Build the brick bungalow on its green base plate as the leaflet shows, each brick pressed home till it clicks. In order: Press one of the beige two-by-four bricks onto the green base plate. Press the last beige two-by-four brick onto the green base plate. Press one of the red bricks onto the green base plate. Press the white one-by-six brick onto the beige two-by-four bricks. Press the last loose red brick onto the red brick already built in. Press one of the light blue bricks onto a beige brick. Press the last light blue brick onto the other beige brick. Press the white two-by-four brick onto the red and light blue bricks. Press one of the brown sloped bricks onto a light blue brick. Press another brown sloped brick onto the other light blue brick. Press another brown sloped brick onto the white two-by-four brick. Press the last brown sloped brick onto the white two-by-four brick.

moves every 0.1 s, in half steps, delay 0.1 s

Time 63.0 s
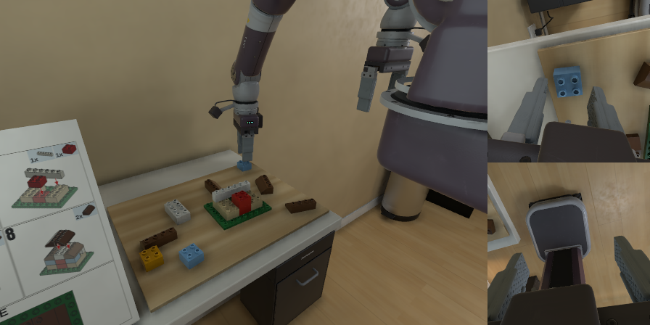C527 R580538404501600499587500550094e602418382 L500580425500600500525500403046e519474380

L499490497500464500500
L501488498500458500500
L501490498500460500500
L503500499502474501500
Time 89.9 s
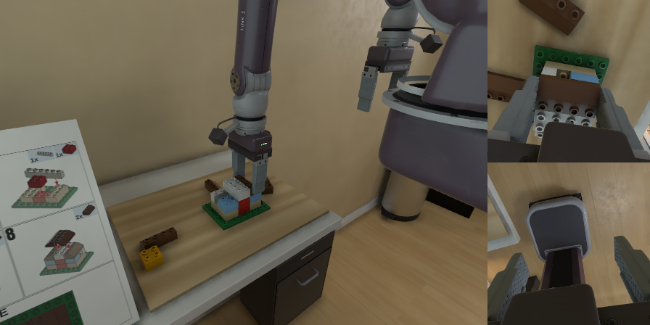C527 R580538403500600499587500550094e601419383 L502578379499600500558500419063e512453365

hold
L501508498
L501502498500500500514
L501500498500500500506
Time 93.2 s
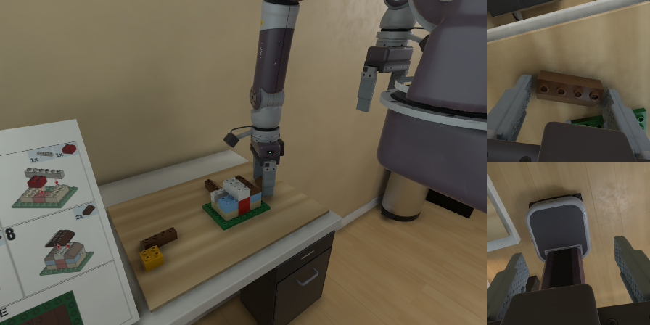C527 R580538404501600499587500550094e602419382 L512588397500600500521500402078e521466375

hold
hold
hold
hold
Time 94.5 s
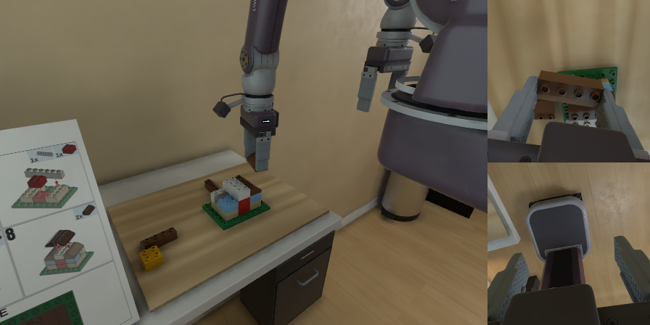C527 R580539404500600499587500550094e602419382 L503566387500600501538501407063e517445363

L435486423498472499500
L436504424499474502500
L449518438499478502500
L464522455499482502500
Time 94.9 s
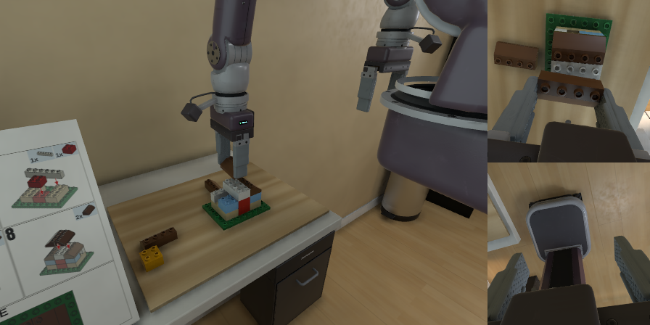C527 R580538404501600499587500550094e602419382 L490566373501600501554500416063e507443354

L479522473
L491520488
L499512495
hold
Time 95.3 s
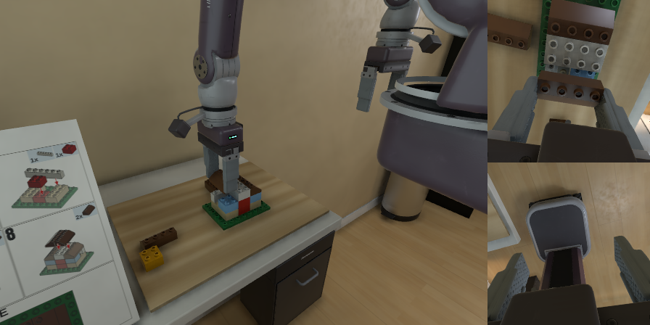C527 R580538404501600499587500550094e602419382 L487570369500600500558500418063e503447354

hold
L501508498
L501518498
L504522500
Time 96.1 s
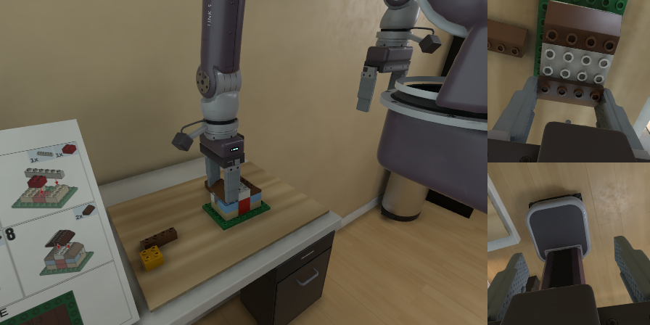C527 R580538404501600499587500550094e602419382 L488576369500600500558500418063e502452356

L504522498
L504522498
hold
hold
L504508498
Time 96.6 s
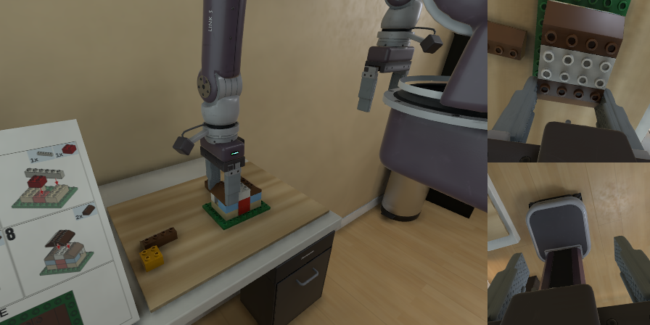C527 R580538403500600499587500550094e601419383 L488577369500600501558501418063e501454356

L504502498498500499514
L504500498498500499506
hold
hold
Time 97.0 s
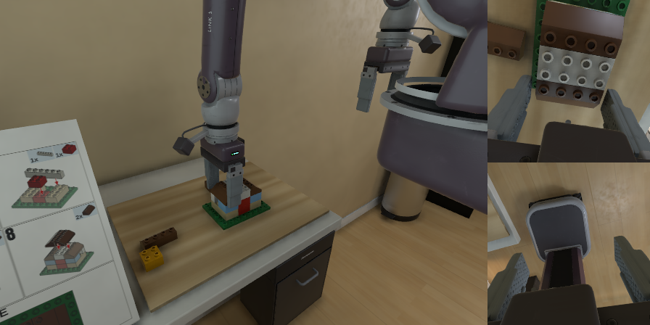C527 R580539404501600499587500550094e602419382 L488578369500600500558500418068e502454356

hold
hold
hold
L500474500
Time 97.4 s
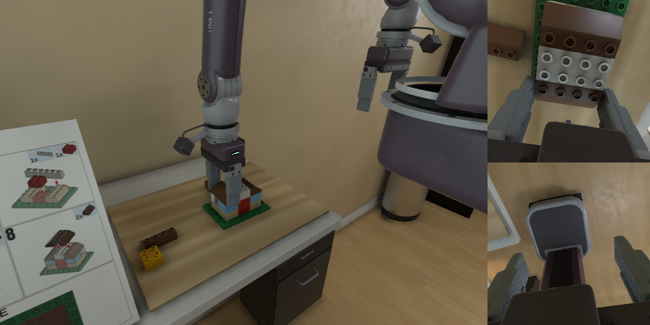C527 R580538404501600499587500550094e602419382 L488578369500600500558500418069e502453356

L498452499500496500500
L488448488500480500500
L476460478500460500503
L459474468500438500500
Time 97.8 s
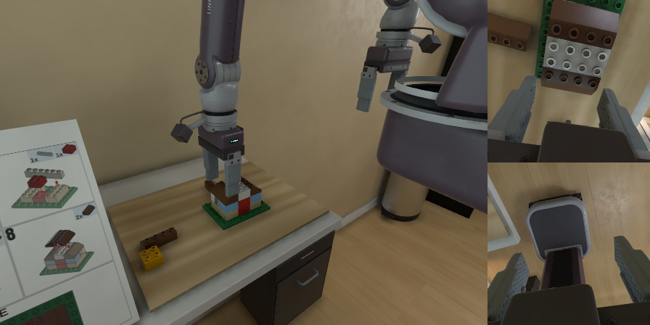C527 R580538404501600499587500550094e602419382 L486569368500600500566500425069e502446352

L445486459500422500500
L438496455500416500500
L439504454499414502500
L442514453497414501500
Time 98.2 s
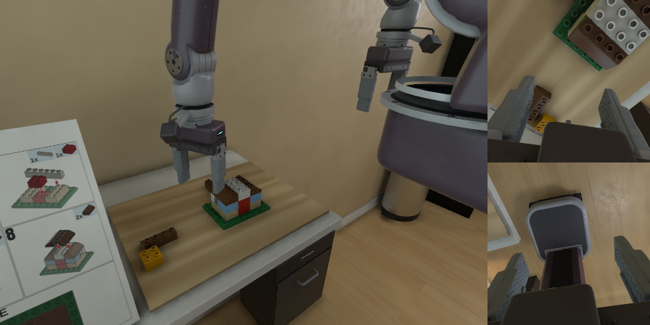C527 R580538404501600499587500550094e602419382 L474567360500600501596500472072e495446344

L443522456499414502500
L447532461499412502500
L454536465499416502500
L467536473499430502500
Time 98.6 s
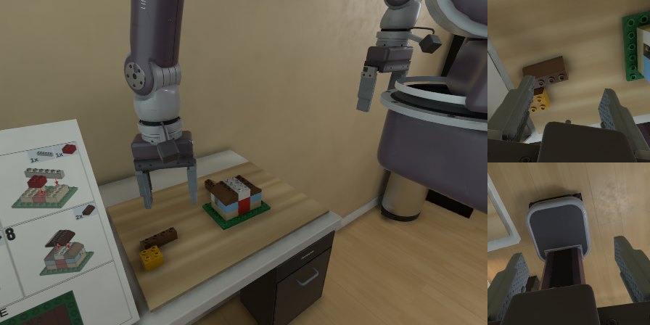C527 R580538404501600499587500550094e602419382 L462573351500600500594500534072e487453338

L480532483499448502500
L490528489499470502500
L494520494
L499510497
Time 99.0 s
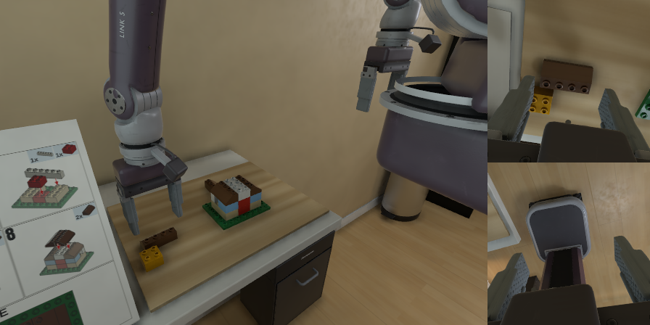C527 R580538404501600499587500550094e602419382 L458579347500600500578500563072e484459337

L501502498
hold
hold
L503514499
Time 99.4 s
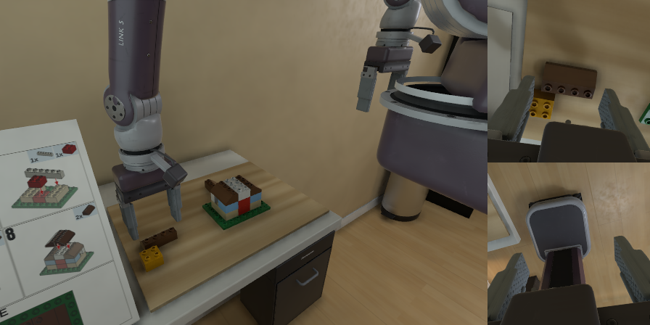C527 R580538404501600499587500550094e602419382 L458581347500600500578500562072e483459337

L503530499
L503536499
L502530501502498501500
L503518499
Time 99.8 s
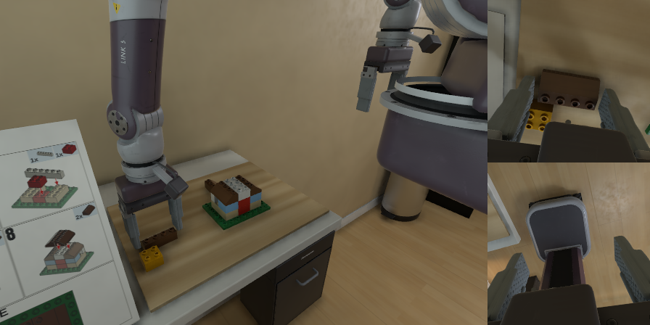C527 R580538404501600499587500550094e602419382 L457588347500600500578500563072e482466338

hold
hold
L503496499500500500473
hold
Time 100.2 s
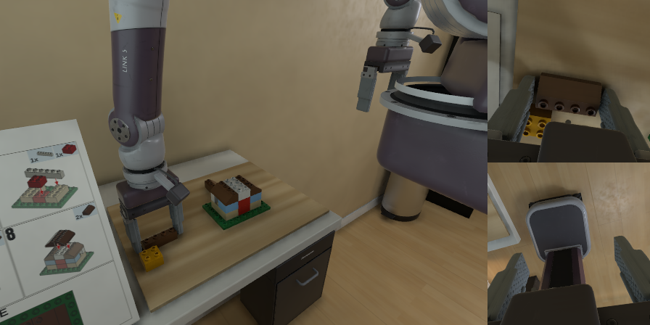C527 R580538404501600499587500550094e602419382 L458588347500600500578500563064e481466338

hold
hold
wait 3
L503478499
L504458500500498500500
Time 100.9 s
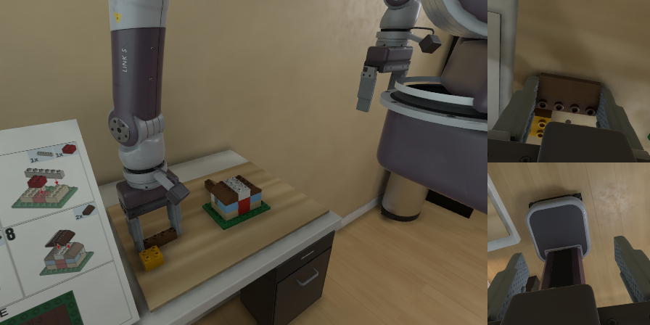C527 R580538404501600499587500550094e602419382 L458588347500600500578500563063e482465337

L509446505500482500500
L517442510500462500500
L533440523500444500500
L549440535500430500500
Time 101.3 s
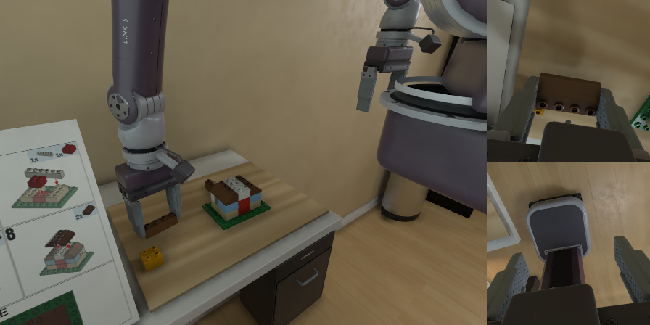C527 R580538404501600499587500550094e602419382 L460577349499600500564500577063e487454338

L561450542500422500500
L568462546501420498500
L575474550501418498500
L575482553501418498500
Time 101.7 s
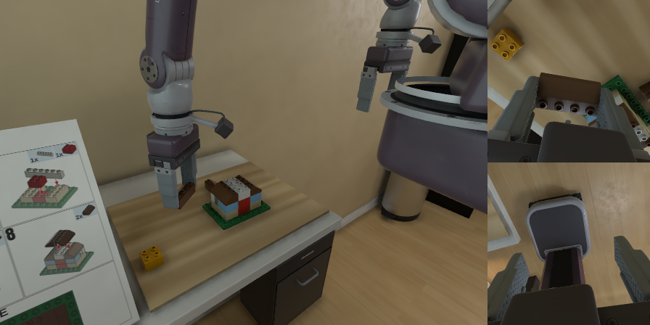C527 R580538404501600499587500550094e602419382 L473567358499600500513500599063e497445345

L572492551501420498500
L570498547501422498500
L559502538501436498500
L545504530501450498500
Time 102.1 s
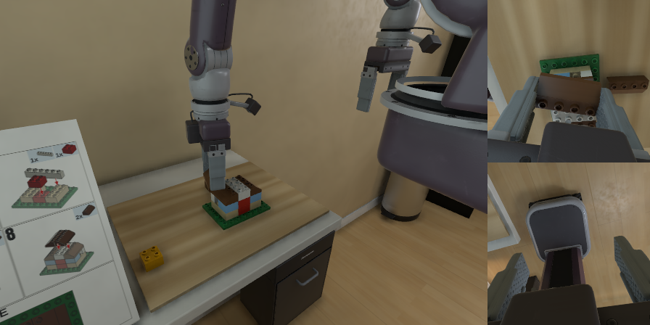C527 R580538404501600499587500550094e602419382 L487566369499600500457500590063e506444352

L528512519501472498500
L514516508502490501500
L506512501502498501500
hold
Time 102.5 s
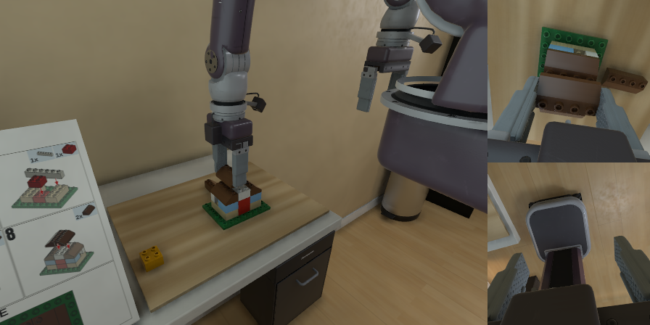C527 R580538404501600499587500550094e602419382 L492569372500600500442500581063e507446355

L501498498
hold
hold
L502504501
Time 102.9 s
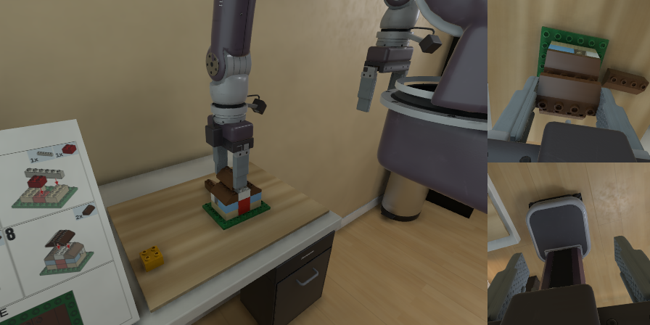C527 R580538404501600499587500550094e602419382 L492569372500600500442500581063e507446355

L502508501
L502510501500502500500
L501512498
L501520498
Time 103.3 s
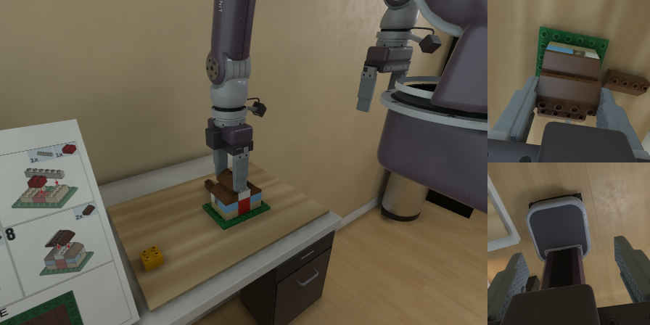C527 R580538404501600499587500550094e602419382 L492571373500600500442500582063e507448356

L501526498
L503524499
hold
hold
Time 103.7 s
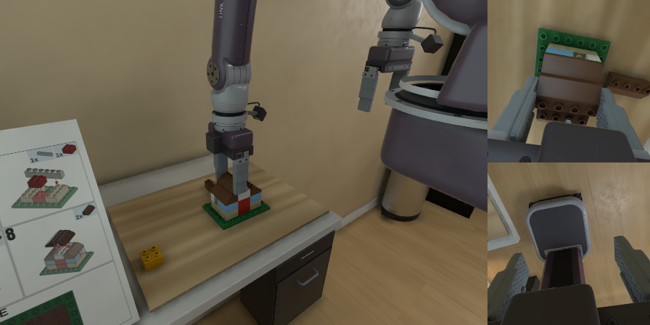C527 R580538403500600499587500550094e601419383 L492573372500600500442499582063e506450357

L501508498
L501500498500500500514
L501500498500500500506
hold
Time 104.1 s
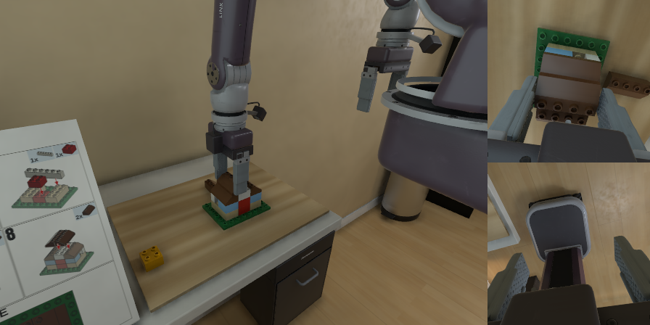C527 R580539404501600499587500550094e602419382 L492573373500600500442500582075e506449357

L504496498
hold
hold
hold
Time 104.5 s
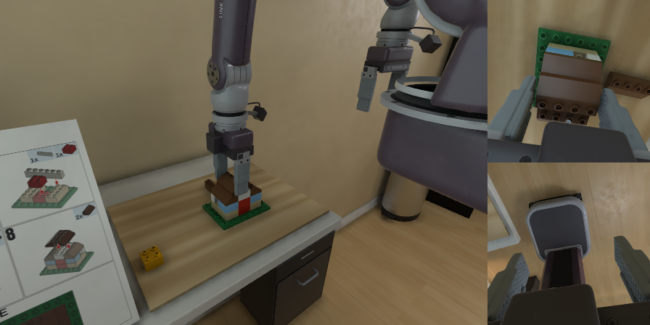C527 R580538404501600499587500550094e602419382 L492573372500600500442500582069e506449357

hold
L500448500
L500398500
L501388498
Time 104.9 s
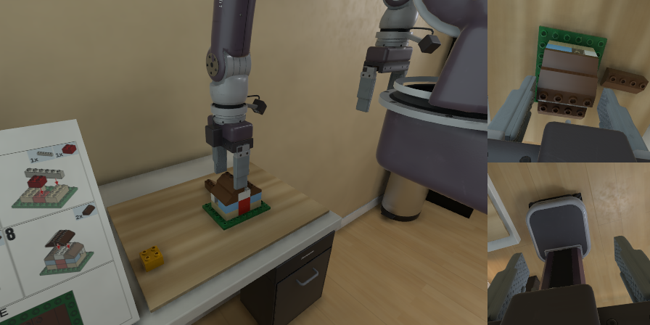C527 R580539404501600499587500550094e602419382 L492563373499600501442499582069e510441353

L501398503498500499505
L495394511498502499500
L489386522498504499497
L478406543
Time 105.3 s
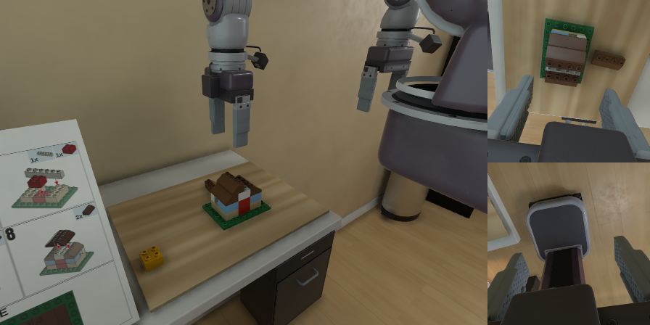C527 R580538404501600499587500550094e602419382 L490540375499600501444499583072e517426344

L471448562498502499500
L470518564498502499500
L476584551500504500500
L483618536
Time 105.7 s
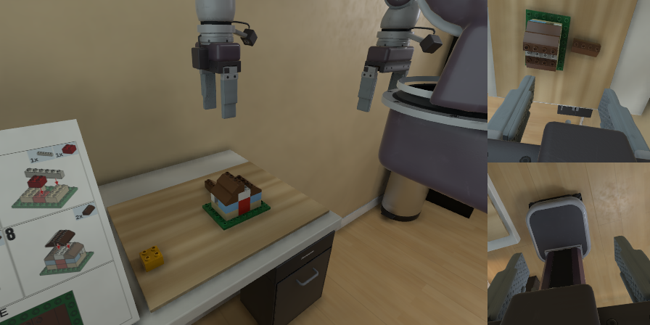C527 R580538404501600499587500550094e602419382 L484542387500600499445501584071e513433352

L490626524502504501500
L495624516
L497614512502502501500
L498596508502502501500
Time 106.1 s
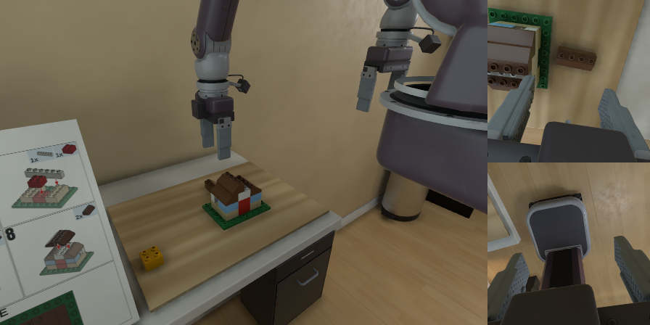C527 R580538404501600499587500550094e602419382 L482568392501600499447501585071e506452362

L500574504
L498548503503502502500
L499528502
L500512500
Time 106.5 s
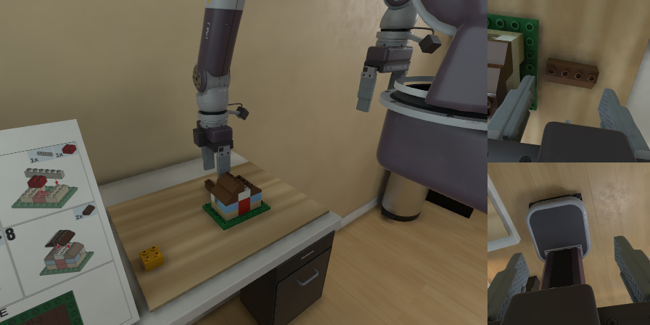C527 R580538404501600499587500550094e602419382 L481579393500600500448500585071e504462365

hold
hold
hold
L502518501495500497500
L502536501490500494500
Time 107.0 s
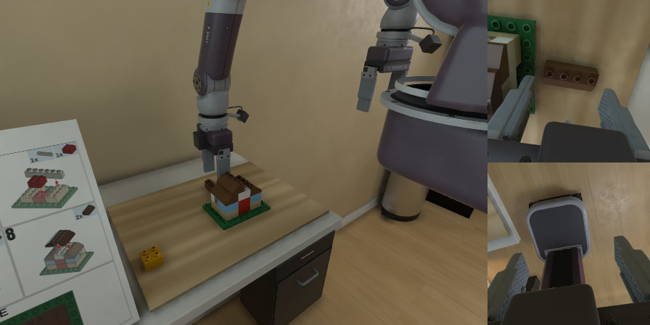C527 R580538404501600499587500550094e602419382 L481580393500600500448500585071e504464366

L502536501491500495500
L500524500
L499512502502500501500
L497502505503500502500
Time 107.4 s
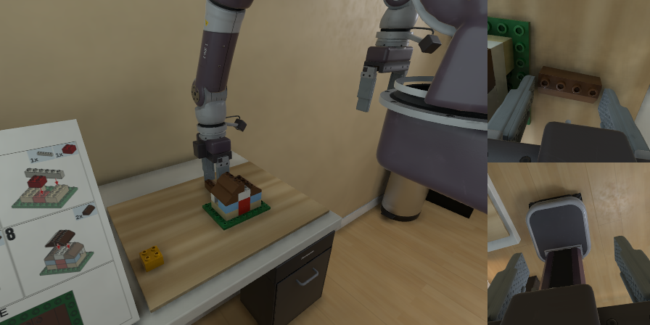C527 R580539404501600499587500550094e602419382 L481587394503600495448506585071e503471368

L495500509507500504500
L494502510507500504500
L499504506505500503500
L501502503503500502500
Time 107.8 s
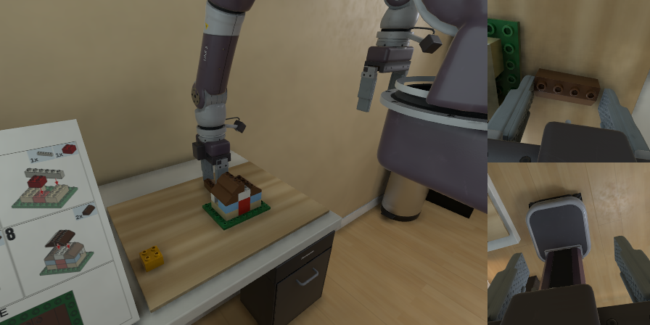C527 R580538404501600499587500550094e602419382 L480588395501600499448502585071e503472368

hold
L501498498502500501500
hold
L501498498500500500474
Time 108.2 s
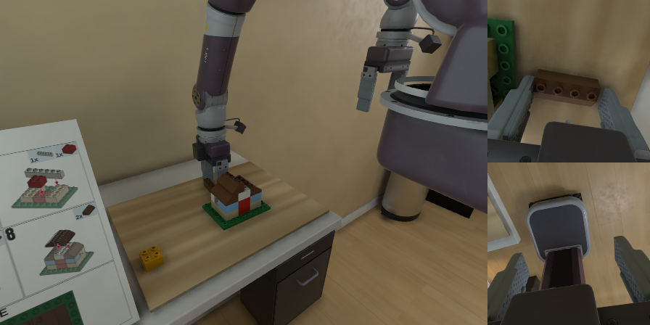C527 R580538404501600499587500550094e602419382 L480588396500600500448500585071e503471368

hold
hold
hold
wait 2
L502476501
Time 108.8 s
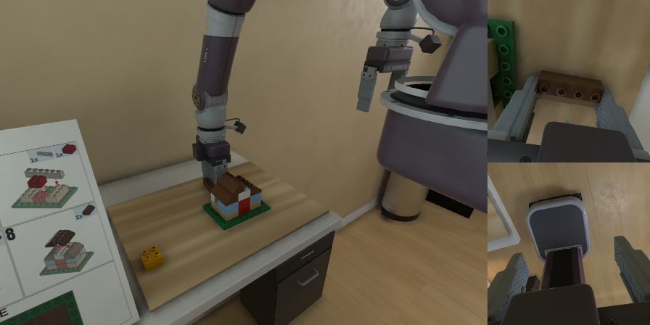C527 R580538404501600499587500550094e602419382 L480588396500600500448500585063e503471368

L503452499
L505432496500498500500
L512418488500496500500
L527406474500496500500
